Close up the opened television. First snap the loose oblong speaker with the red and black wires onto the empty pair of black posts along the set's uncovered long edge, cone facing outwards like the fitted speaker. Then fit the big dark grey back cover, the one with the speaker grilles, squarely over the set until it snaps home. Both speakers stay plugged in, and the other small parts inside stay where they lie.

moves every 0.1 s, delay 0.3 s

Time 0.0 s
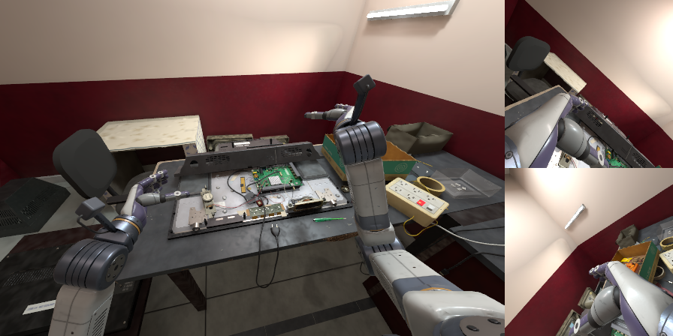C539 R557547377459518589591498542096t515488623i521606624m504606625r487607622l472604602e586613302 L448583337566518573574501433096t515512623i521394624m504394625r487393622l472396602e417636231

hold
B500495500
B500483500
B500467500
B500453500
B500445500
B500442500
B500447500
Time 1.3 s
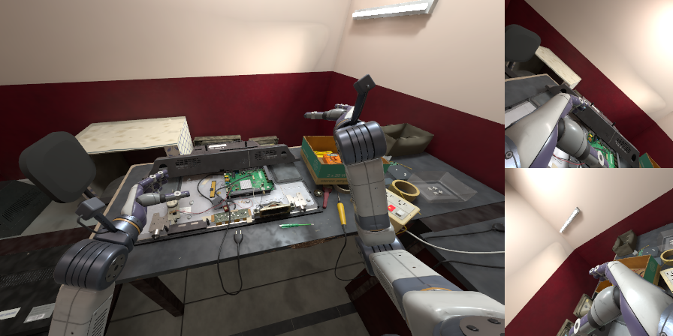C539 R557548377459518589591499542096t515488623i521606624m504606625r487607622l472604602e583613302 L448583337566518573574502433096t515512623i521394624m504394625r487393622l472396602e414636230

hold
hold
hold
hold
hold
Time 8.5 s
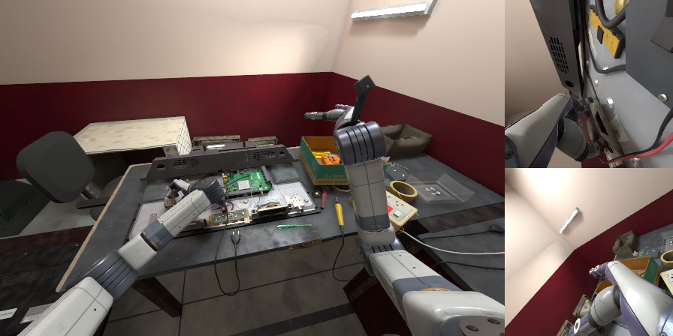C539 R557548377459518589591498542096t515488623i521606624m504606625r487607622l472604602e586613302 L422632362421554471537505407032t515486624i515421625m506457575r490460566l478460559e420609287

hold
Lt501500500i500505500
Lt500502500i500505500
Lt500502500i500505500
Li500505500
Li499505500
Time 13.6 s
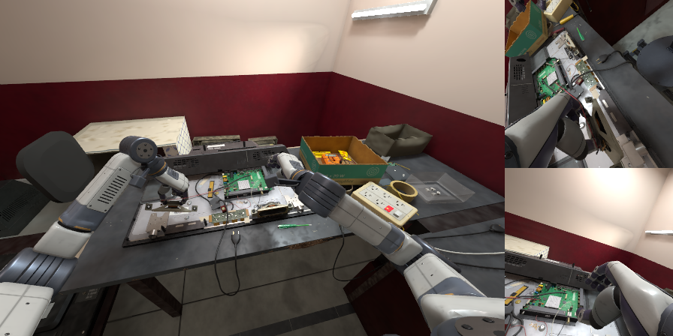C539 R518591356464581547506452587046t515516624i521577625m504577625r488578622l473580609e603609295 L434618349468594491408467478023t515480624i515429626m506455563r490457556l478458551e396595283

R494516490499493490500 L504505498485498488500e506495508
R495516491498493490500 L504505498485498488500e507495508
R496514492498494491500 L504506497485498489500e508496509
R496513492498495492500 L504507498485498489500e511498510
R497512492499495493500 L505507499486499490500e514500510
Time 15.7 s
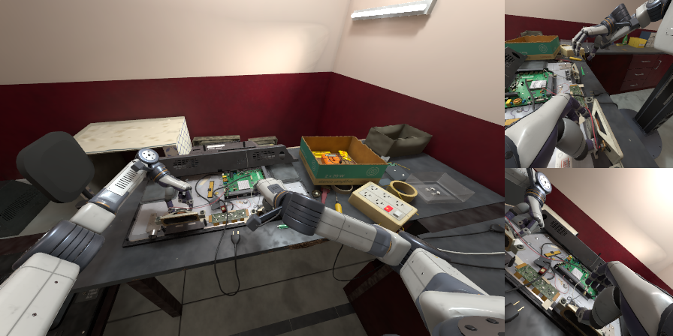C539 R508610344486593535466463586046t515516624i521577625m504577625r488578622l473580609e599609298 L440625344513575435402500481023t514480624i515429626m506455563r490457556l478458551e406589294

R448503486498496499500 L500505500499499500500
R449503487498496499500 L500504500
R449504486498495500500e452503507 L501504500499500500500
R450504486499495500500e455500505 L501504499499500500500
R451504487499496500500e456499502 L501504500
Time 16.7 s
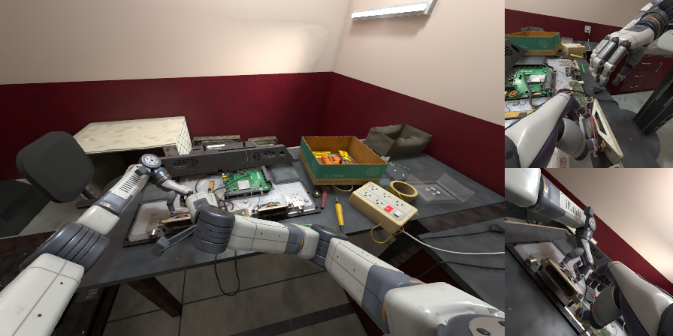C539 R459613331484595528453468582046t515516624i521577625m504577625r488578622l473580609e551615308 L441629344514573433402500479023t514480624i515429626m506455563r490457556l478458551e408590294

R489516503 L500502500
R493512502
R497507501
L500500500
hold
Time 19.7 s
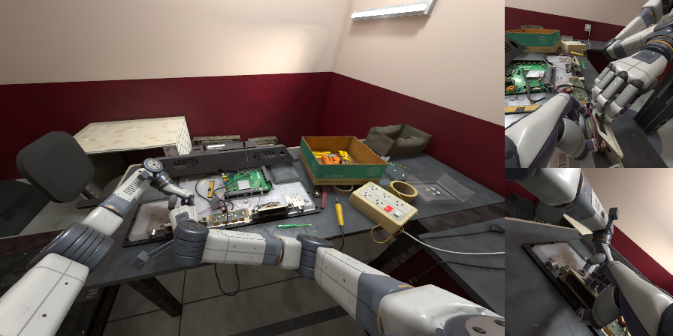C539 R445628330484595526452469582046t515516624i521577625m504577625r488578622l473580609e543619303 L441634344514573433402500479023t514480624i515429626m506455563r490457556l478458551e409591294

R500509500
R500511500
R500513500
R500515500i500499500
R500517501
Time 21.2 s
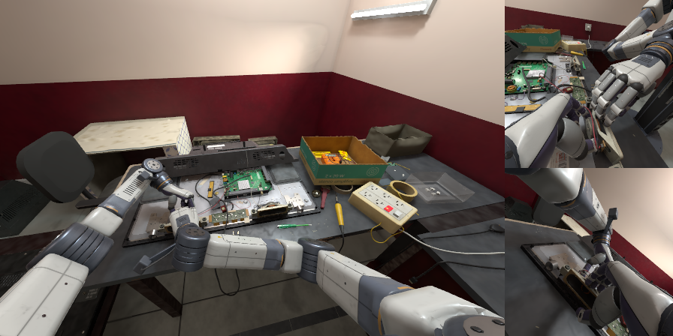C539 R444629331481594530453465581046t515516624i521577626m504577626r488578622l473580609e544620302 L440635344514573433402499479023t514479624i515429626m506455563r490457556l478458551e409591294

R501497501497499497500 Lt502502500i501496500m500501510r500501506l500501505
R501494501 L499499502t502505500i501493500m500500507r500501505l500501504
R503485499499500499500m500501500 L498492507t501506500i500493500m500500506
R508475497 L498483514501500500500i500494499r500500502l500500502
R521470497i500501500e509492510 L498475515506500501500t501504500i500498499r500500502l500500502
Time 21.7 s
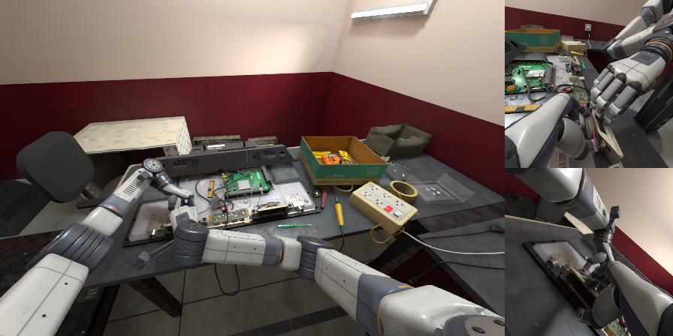C539 R445629331484595526451470582045t515516624i521577625m504577626r488578622l473580609e543619303 L440635344514573433402500479025t514481624i515426626m506456570r490458561l478459555e409591294

R536472499 L498470512512500503500t500501500i500501500
R547479501 L498470506516500504500t500499500r500500502
R551486501 L499473502516500503500r500501501l500500501
R551491502e546499501 L500478499515500502500r500501501
R547493503e544497500 L500480500514500502500r500501501l501501501
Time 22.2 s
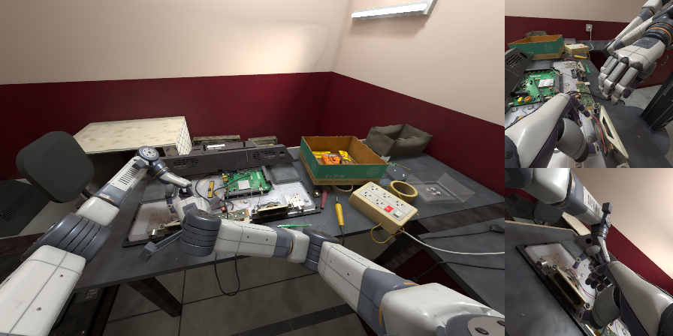C539 R455616330485596525451470582046t515516624i521577625m504578626r488578622l473580609e547616306 L439624350512580442402500479033t515486624i515421625m506456574r490459564l478460558e409586296

R540494503 L500484500512500502500
R533495502 L500486500510500502500
R525496501 L500490499507500501500
R519497501 L500492500505500501500
R511498501
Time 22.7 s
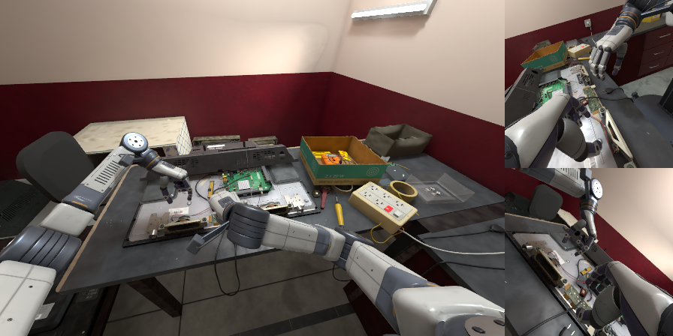C539 R479612331485595525451470582046t515516624i521577625m504578626r488578622l473580609e568616306 L439614351508593464402500479031t515485624i515422625m506456574r490460566l479461559e398586289

L500498500501500500500
hold
hold
hold
Li500499500
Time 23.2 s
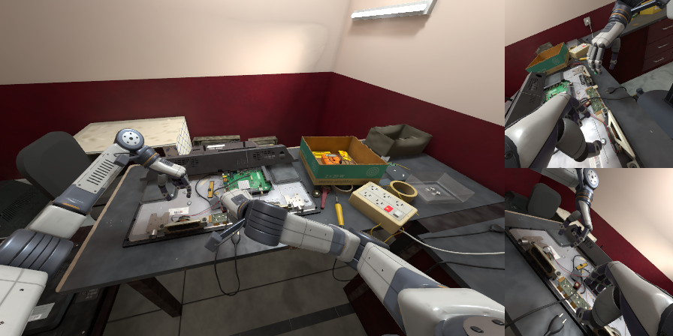C539 R486611331485596525451471582046t515516624i521577625m504578626r488578622l473580609e576615305 L439611351507595470402501479031t515485624i515422625m506456574r490460566l479461559e395585287

Lt500505501i501493501m499500509r500501504l500500501
Lt500515501i503483501m498491530r499500521l501503511
Lt500523500i505478500m498463548r497477549l499493536
Lt500522498i505480498m498447542r496447552l494462548
Lm499449521r498435533l491435531
Lm500468503r500457509l493445509
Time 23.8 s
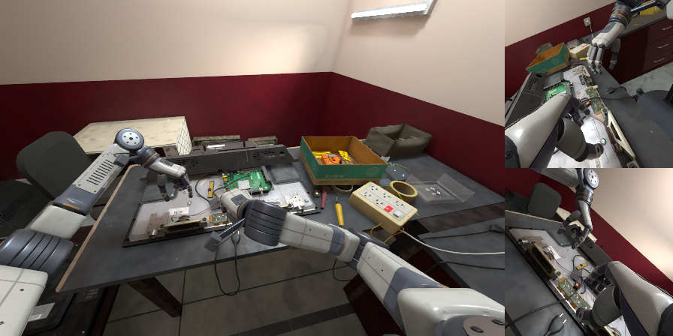C539 R485611331485596525451471582046t515516624i521577625m504578626r488578622l473580609e576615305 L439611351507595469402501479047t515494625i517410627m505454594r490462579l480463566e395585287

Lm500485499r501478498l499473496
Lr500492498l501491496
R502500503501500501500 L501501502502498500500t500490501i500511501m500512500r500508499l501516504
R507499509502501501500 L503502505504494499500t500489502i500512501m501512500l500509504
R514497515503502501500 L505503508506490499500t500485501i500512500m500511500r500511500l500505503
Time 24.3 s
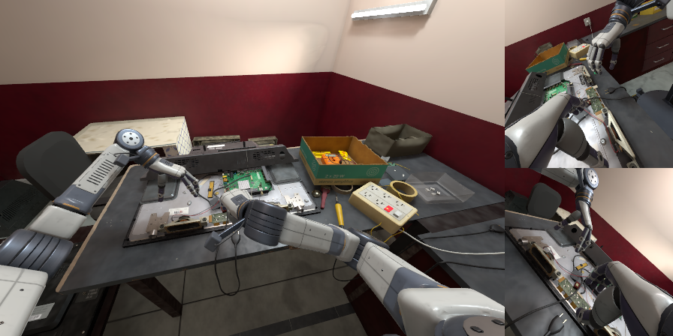C539 R485611331485596525451471582046t515516624i521577625m504578626r488578622l473580609e576615305 L439611351507595469402501479096t515512623i521396625m503395625r488397622l472401605e395585287

R518496521504503502500 L506503511508487498500t500488500i500509499m500512500r500511500l500508501
R521495524505504502500 L505503512509485498500t500490500i500510500m500512500r500512500l501506500e490508487
R524495527506504502500 L504502513510484498500t500490500i500512500m500512500r500512500l500507500e489508485
R525494528507504502500 L502501514510484498500t500499500i500501500m500500499r500506500l500500499e490508485
R526494530507504503500 L501500515511483497500t500495500i500502500m500500499r500504500l500502500
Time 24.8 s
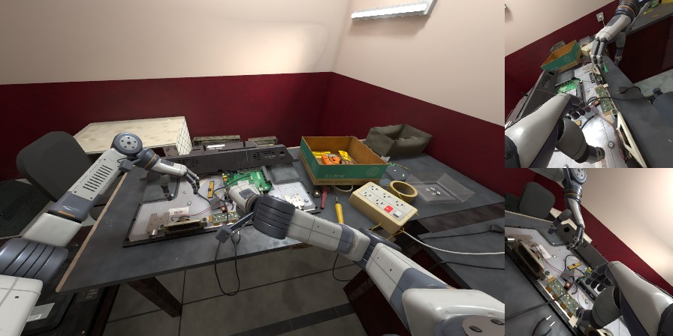C539 R491610338484594530454466582046t515516624i521577625m504578626r488578622l473580609e582614304 L441613355513597480406505465069t515495625i521412625m504411626r488411622l472414610e393588284

R526494529506504503500e528489492 L499499514510483497500i500503500m500505500r500503500l500503500
R527494529506505503500e527488492 L497498513510483497500m500505501
R528493529507505502500 L495497513511484498500t500496500i500504500m500505501
R528493528507505502500 L493496512511484498500t500498500i500501500m500500499
R527492528507504503500 L491494511511484497500t500494499i500503499m500501499
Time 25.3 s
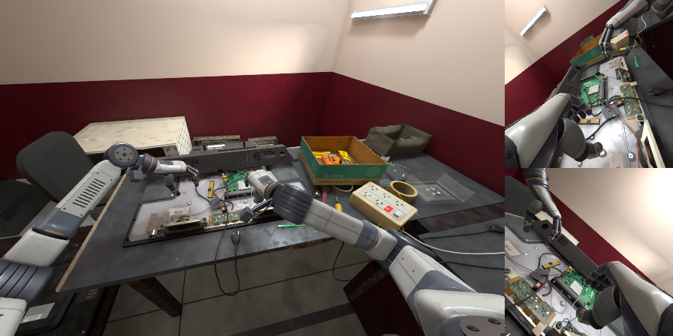C539 R504606353482589541462455581046t515516624i521577625m504578626r488578622l473580609e596610300 L442613363520598502421517441053t515487625i521420626m504419625r488421622l472419609e388592277

R528493528507504503500 L489493510510483497500t500499500i500501500m500501500
R528493527506504502500 L487493509510483498500t500495499i500503499m500503500
R528492527506505502500 L486492508510483498500t500501500i500499500m500501500
R528492526507505503500 L484491507510484498500
R529493526507504503500 L483491505511484497500
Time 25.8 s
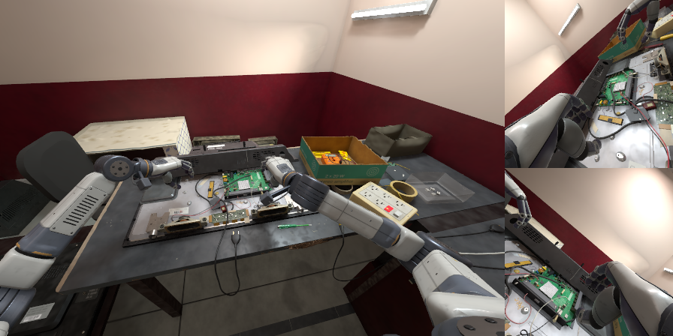C539 R518602368482583553470444577046t515516624i521577625m504578626r488578622l473580609e607605295 L438610370520595526442532425045t515483624i521424625m504422625r488422622l472420609e384596269

R529493526507504502500 L482490503511483497500
R529492526507504502500e510493494 L480489501510483498500
R528493527507504503500e508494495 L479488500510484498500
R527496528506504503500 L478489499510484498500
R524500530506504502500 L477490498510484498500
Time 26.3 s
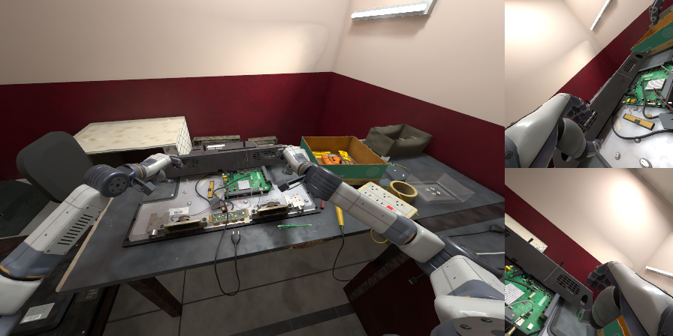C539 R533598381483575564478434572046t515516624i521577625m504578626r488578622l473580609e614602290 L429605374513587548467549419046t515483624i521423625m504423625r488422622l472420609e382600261

R520504532506504502500 L475490497511483498500
R515509534506503502500 L474492497511483498500
R508515534505502502500 L473494498511484498500
R502518531504501501500 L472499502510484498500
R497519528503501501500 L471506510511485498500
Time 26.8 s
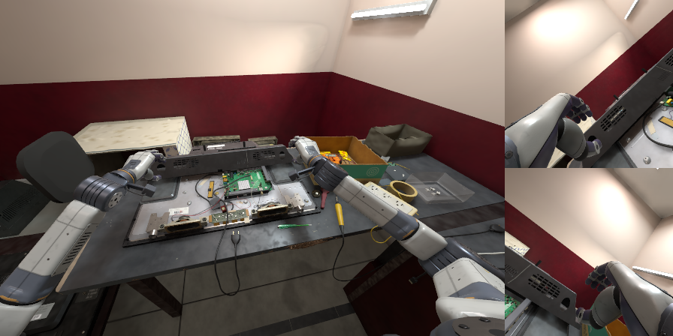C539 R546597397485567572486426566046t515516624i521577625m504578626r488578622l473580609e615601289 L416598373500576565492565424046t515483624i521423625m504423625r488422622l472420609e385609254

R495518524 L475515519509488499500
R495517521502500500500 L483523528506494500500
R496515518502500500500 L491524531504498501500
R497512516 L495522528
R498510513501501500500 L496518523502500501500
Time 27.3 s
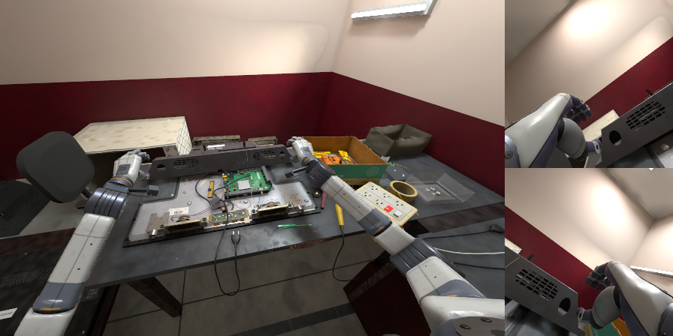C539 R546606412485563576488423562046t515516624i521577625m504578626r488578622l473580609e604609293 L402601379486564575512577437046t515483624i521423625m504423625r488422622l472420609e397621252

R498508510 L496513517
R498506506501500500500 L498509511
R500502503 L499504505501500500500
hold
R500500500 L500500500
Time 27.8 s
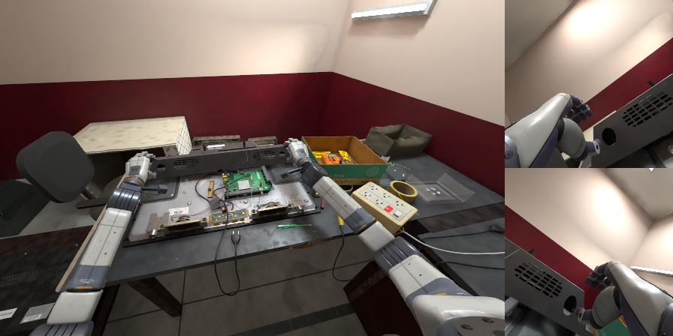C539 R544612419485562577488421560046t515516624i521577625m504578626r488578622l473580609e596613296 L400610391485561577511579440046t515483624i521423625m504423625r488422622l472420609e405623259

hold
R499501501 L500501501
R499504509e495498506 L498504509
R497508518e485499511 L497509518
R496511525500501500500e478500515 L495512525500500499500
R494512527e474500516 L495513527
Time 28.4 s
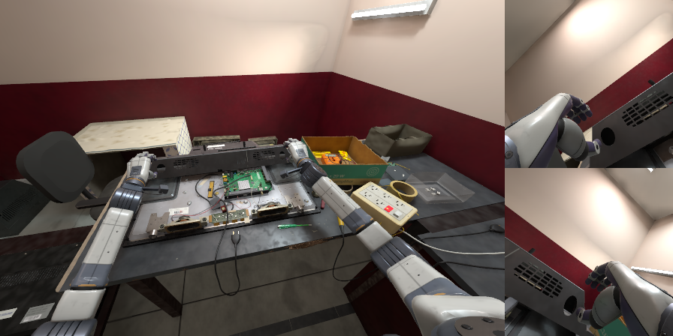C539 R544612420485561578488421560046t515516624i521577625m504578626r488578622l473580609e595614296 L400611392485561578511579440046t515483624i521423625m504423625r488422622l472420609e406623260

R495509527e473498517 L494511527
R495508527501500500500e472496517 L494510528
R495509526e470494517 L494510528
R495510526 L495510528
R495509526 L495509526
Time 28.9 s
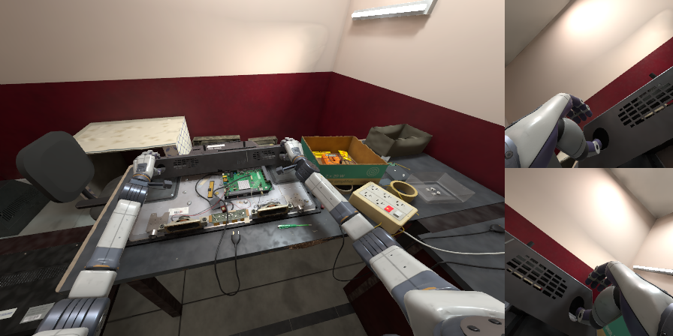C539 R542617431485561578489421560046t515516624i521577625m504578626r488578622l473580609e585613304 L398616403486561578512579440046t515483624i521423625m504423625r488422622l472420609e410619270

R496509523 L495509524
R497507519 L495507519
R497506513 L497506514
R497503507 L499504508
hold
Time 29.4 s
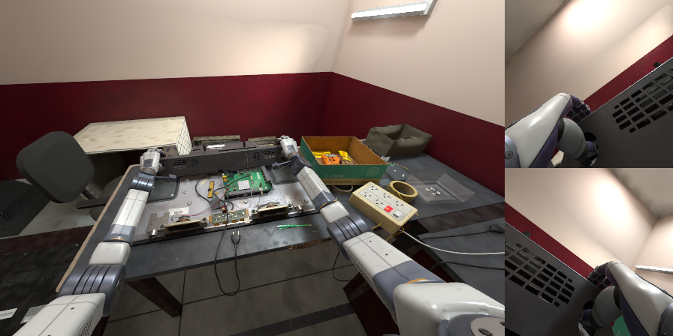C539 R540622444485561578489420559046t515516624i521577625m504578626r488578622l473580609e568609313 L395621417486561578512579440046t515483624i521423625m504423625r488422622l472420609e416610284

hold
Rt500504500i500496500m500495499r500495500l500494500 Lt500496500i500504500m500504500r500505500l500505500
Rt500505500 Lt500495500l500506500
Ri500496500m500495500r500495500l500494500 Li500504500m500504500r500505500
Rt500504500i500496500m500496500r500495500l500494500 Lt500496500i500504500m500504500r500505500l500506500
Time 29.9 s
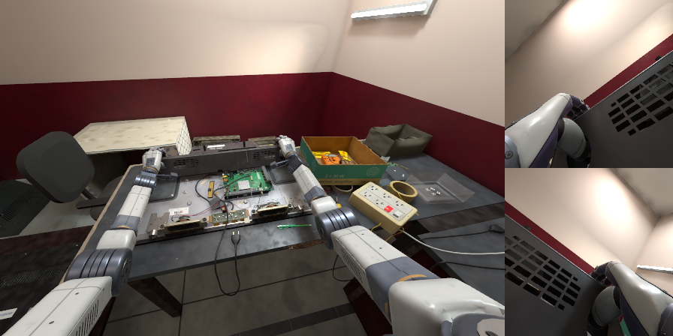C539 R539623448485561578489420559046t515516624i521577625m504578626r488578622l473580609e561605316 L394623421486561578512579440046t515483624i521423625m504423625r488422622l472420609e418605289

Rt500503500i500496500m500496500r500495500l500495500 Lt500496500i500504500m500504500r500505500l500505500
Rt500503500m500495500r500495500l500495500 Li500504500m500504500r500505500l500505500
Rt500504500i500496500m500495500r500495500l500495500 Lt500496500i500504500m500504500r500506500l500505500
Rt500504500m500496500r500495500l500495500 Lt500496500i500504500m500504500r500506500l500505500
Rt500504500i500496500m500495500r500495500l500496500 Lt500496500i500504500m500504500r500506500l500505500
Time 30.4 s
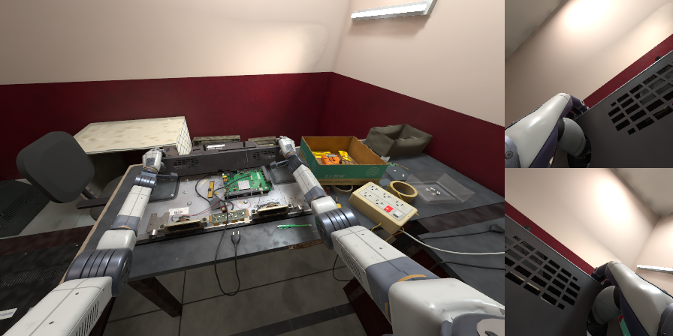C539 R539623448485561578489420559033t515522624i521571625m504570625r488570622l473570609e561605316 L394623421485561578512579440032t515477624i521430625m504430625r488430622l472430609e418606289

Rt499504500i500497500m500495500r500495500l500496500 Lt500496500i500504500m500504500r500506500l500505500
R500500500t499504500i500496500m500495500r500495500l500496500 Lt500496500i500504500m500504500r500506500l500505500
Rt500504500i500496500m500495500r500495500l500496500 Lt500496500i500504500m500504500r500506500l501505500
Rt500499500m499500500r500494500l500496500 Lt500495500i500504500m500504500r500506500l501505500
Ri500496501r500500499l500496500 Lt500501500i500504500m500504500r500501499l500505500
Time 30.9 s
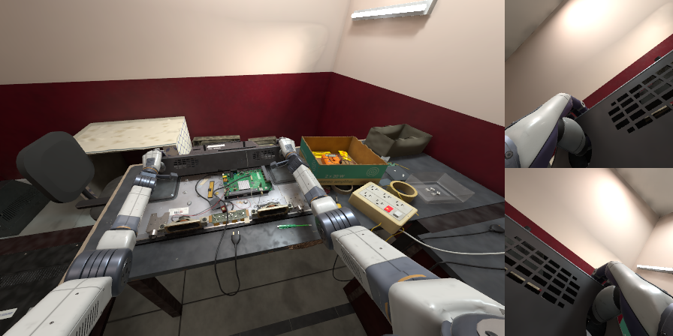C539 R539623448485560578489420559022t515527624i521566625m504563625r488562622l473564609e561605316 L394623421485561578512579440021t515472624i521436625m504436625r488439622l472437609e419606289

R500501500i500496500m500501499l500496500 Li500504500m500504500l500505500
Rt500502500i500501500m500499500r500498499l500499500 Li500504500m500504500l500505500
Rt502521494i499491496m501494498r500497499 Li500504500m500504500
Rt504537484i499482492m501489496r501496499 Li500499500m500505500
Rt505537482i499479491m501488494r501494498 Lt500492498i500503499m500501499l500499500
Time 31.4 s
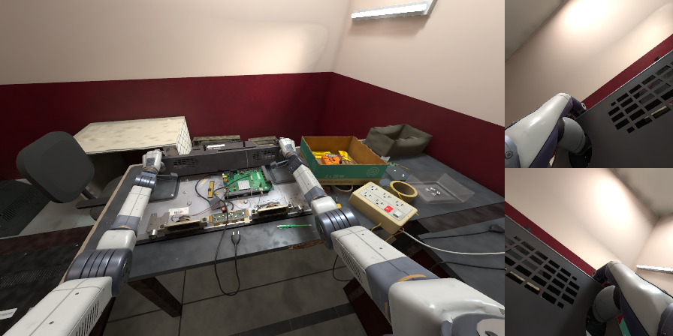C539 R539623448485560578489420559020t515527624i521562626m504562625r487561621l473557609e561605316 L394623421486561578512579440015t515471624i521442625m504442625r487441622l472445609e419606289

Rt504528485i499476489m500486493r501492497 Lt503470489i499515494m501506496r500503499
Rt502519490i499473487m500484492r501491496 Lt506454475i499525488m501512493r501506498
Rt503522487i498471485m501482491r501491496 Lt507457472i499529484m501516491r501509497
Rt502520489r501493497 L500501500t506464476r501509496
Rt502519489 Lt506464476i499530483m501517491l500502500
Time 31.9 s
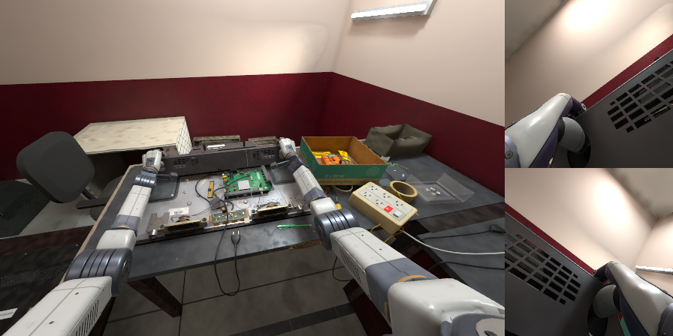C539 R539623448485559579489419558000t518551616i522561625m504561625r487558621l473558609e560606316 L394623421486561578512580441000t516459621i520444625m504444625r487442621l472446609e418605289

Rt500513494i498474488m498484492r501496499 Lr501509496
Rt499511495i498475488
Rm499484491
Rt499511496
R500499502498500500500t501517491i500471485m502482489r501494498 L500497500501499500500
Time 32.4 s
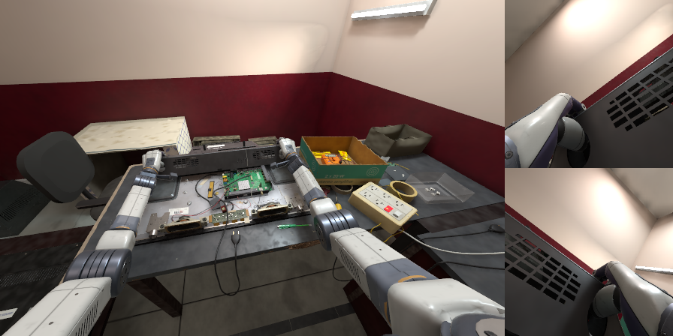C539 R539623448485559580489419558000t518551616i521561625m505561625r488555620l473558609e560606316 L394623421486561578511580441000t516456620i521445624m503445625r487443621l472447609e418606289

R500491501501500501500t501519490i500469484m500481489 L500489499504499501500t506465477
R500482497505500502500 L501479496507499502500
R500471492509500503500t500517491i498471485 L501469491510500502500
R502467485511500503500r501494498 L502464484513500502500
R503466477512500502500t500519490i498470484m505481489 L504465476514499503500
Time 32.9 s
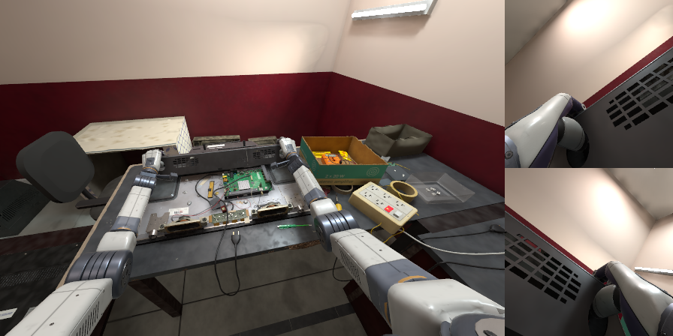C539 R539621447485557581489418556000t517550617i521560625m502560625r488554620l473558609e560607315 L394621421485558580511581443000t516457620i521445624m503446625r487443621l472448609e419606288

R506471469511500502500m505481488 L506470468513499503500
R507476460509500502500r501497499 L508475459511499502500t505465477i498530483m502517490r501509496
R508484453507500502500 L509482452509500501500
R508491448 L509490447506500501500
R508497448502500500500 L510496448504500501500
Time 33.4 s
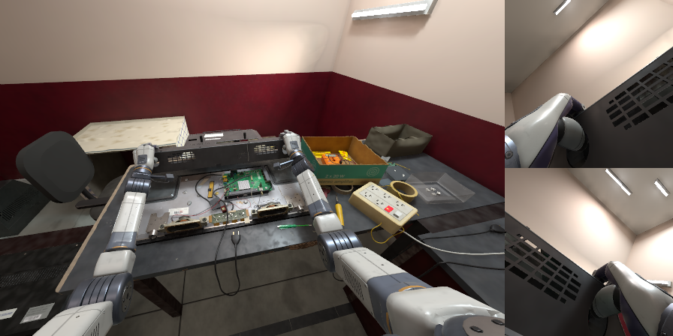C539 R541606437483540590493408539000t517550617i521560625m504560625r487554620l473558609e562617306 L396605410483542589508591459000t516457620i521445624m503446625r487443621l472448609e419617279

R509500448501500500500 L511500447
R509501448 L511500448t504465478r502510495
R508501448501499500500t500519489i498470483m502480487 L510501448503500500500
R508501449 L511501449
R508501452 L511501452
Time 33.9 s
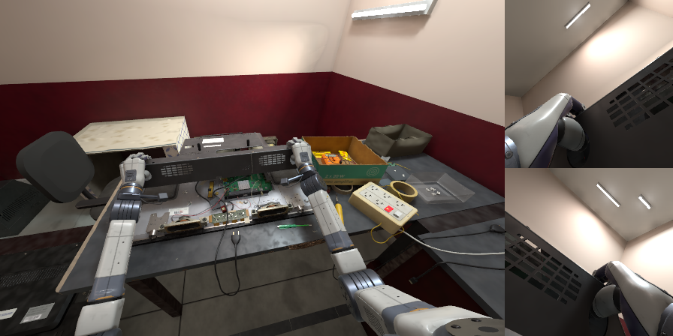C539 R546602411483534592494406534000t517550617i521560625m503560625r488554621l473558609e573631285 L400602384482536591507593464000t516457620i521445624m506446625r487443621l472448609e419631256

R507501457 L510500458502500501500
R505501463 L508501464
R504501470501500501500 L507501470
R503501477 L506500477502500500500t504466479
R502501485 L505500485
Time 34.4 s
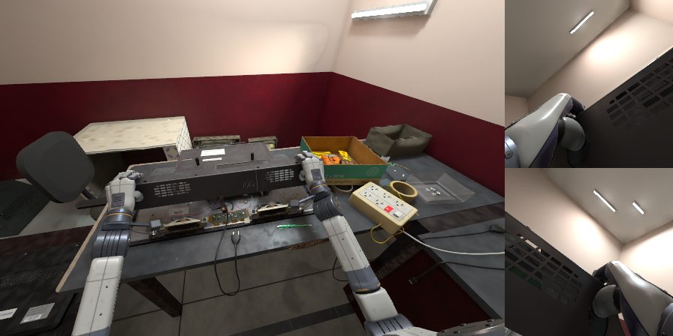C539 R550603387483533593494406533000t517550617i521560624m503560625r488554621l473558609e582636262 L405602360482535592506594466000t516457620i521445624m506446625r488443621l472448609e421638233

R500500493i498470483m502479487
L502500499
hold
hold
R501509492 L504510494502500500500
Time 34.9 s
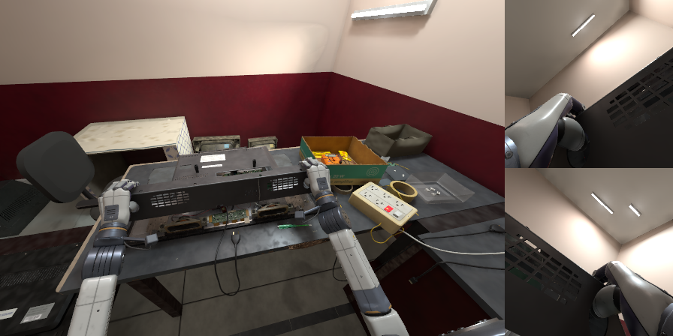C539 R551603379483532593495405532000t517550617i521560624m504560625r488554621l473558609e583637252 L406602351482534592506594466000t516457620i521445624m506446625r488443621l472448609e423639223

R503519485 L506521487t505466480m499517489
R503528482500500499500 L506529484
R501530485 L505531487502500500500
R500531492 L503531493
R499528497500499500500e476505491 L503528498
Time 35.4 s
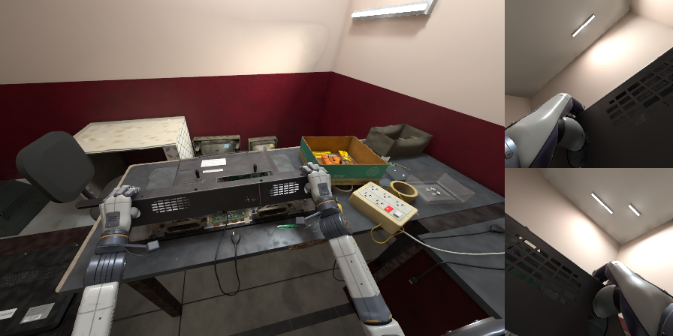C539 R552608375483532593495405532000t518550617i522560624m505560625r488554621l473558609e580638247 L407607347482534592506594467000t516457621i521445624m505446625r488443621l472448609e426639219

R499522500e481504496 L502521501
R498516500e488502498 L502515501
R498508500e496500500 L502508501
Re499500500
hold
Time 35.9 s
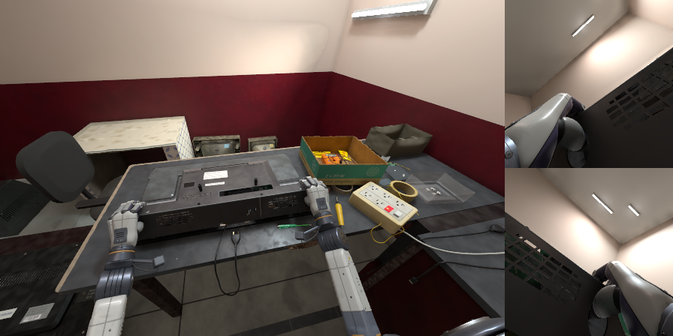C539 R553621372483531593494405531000t518550617i522560624m505559625r488554621l473558609e568641240 L408620345482533593507594467000t516458621i521446624m503446625r488444621l472448609e433640213

hold
Lt505467480r501511494
R498501500 L502501501
R498503500 L502503501
R498505500 L502505501
R498506499 L502505500
R498506499 L502505500
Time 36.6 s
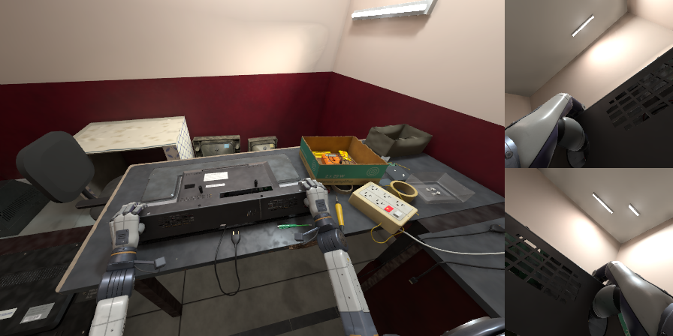C539 R553622372483532593494405531000t518550617i522560624m505559625r488554621l473558609e567641239 L408622345482533593506594467000t516458621i521446624m503446625r489444621l472448609e434640213

R499505499 L502504500e510501502
R499504499 L502504500e510501502
R499505499 L502505499
R499505499 L502505499
R499505499 L502506500
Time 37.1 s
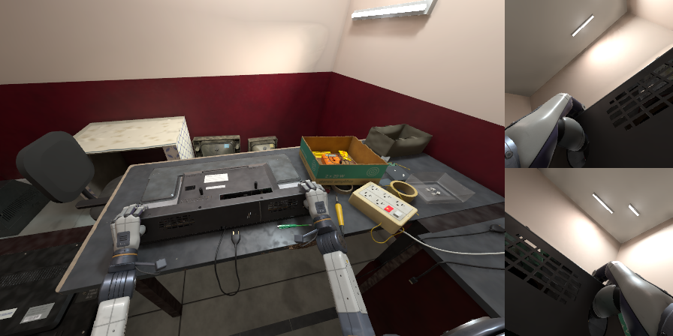C539 R553625372483531593494405531000t518550617i522560624m505559625r488554621l473558609e565641239 L408624345482533593507594468000t516458621i521446624m503446625r489444621l472448609e435640213

R499506499 L502506500
R498506499 L502506500
R498506500 L502506501
Rt500519490r501496498
Li498530482m502518488
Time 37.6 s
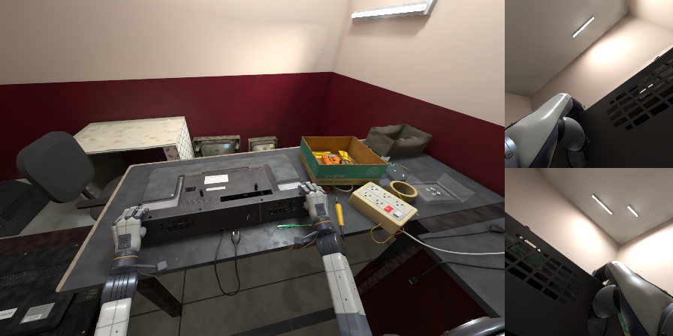C539 R553626371483530594494405530000t518550616i522560624m505560625r488554621l473558609e563641238 L408626344482532593506595469000t516457621i521446624m503446625r489444621l472448609e437640213

Rm500479487r501494497
hold
Rt500518491i498471484m500481489r501493497 Lt504469482i498529483m501517489r500510495
R499505501t500509496i499485494m501490495r501497499 Lt502484493i499515493m501509495r500505498
Rt501500500i501500500m501500500r500501500 Lt500501500i500500501m499500500r501500500
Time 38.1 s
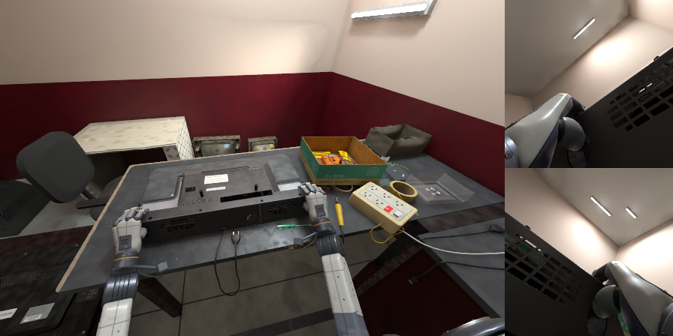C539 R553627371483528594495404528000t518551616i522560624m505560625r488554620l473558609e561641239 L408626344482530594506595470000t516457620i521445624m504446625r489443621l472448609e438641213

R498505501t500498500i500502500m499502500r500503500l500503500 Lt500502500i500498500m499498500r501498500l500497500
Rt500495501i500503500m501504500r500504500l500505500 Lt500504500i501497500m499496500r501496500l500495500
Rt498482505i499510500m500511500r500514500l499511501 Lt500513502i500489499m500487499r500490500l500482500
Rt498469507i499517500m499517499r499523500l499517501 L501503501t500527503i500478499m501482499r500483500l500475500
Rt498471506i499516499m499514499r500524500l499516500 Lt500525503i500481500m500482500r499487500l500480500
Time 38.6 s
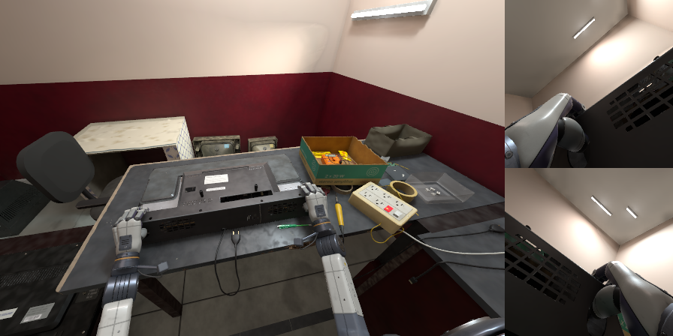C539 R553627371483529594495404529000t518549616i522563625m505562626r488556621l473559609e561641239 L408626344482531593506595470001t516459620i520442626m504444625r489442621l472447609e438641213

Rt499483503i500506500m499506500r500514500l501511499 Lt499514502i500490501r499490500l501488500
Ri500499500r501502501 Lt499503501m500496501
Rm500498501r500497501
Rm500499500 Li500501500
Rt500499501r500498500
